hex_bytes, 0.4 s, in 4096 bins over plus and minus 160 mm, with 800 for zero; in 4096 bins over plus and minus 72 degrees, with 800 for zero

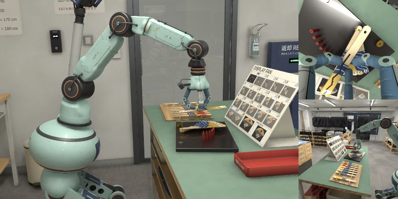R 194 336 1260, 0 100 0, -4 0 100, 22, tips 0 -21 133, 15 9 132, -15 10 132. Base. Camera 452, -1 22 98, 100 3 0

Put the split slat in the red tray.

8057FD7FD800800800DED80080080080080080080080080080F66D805
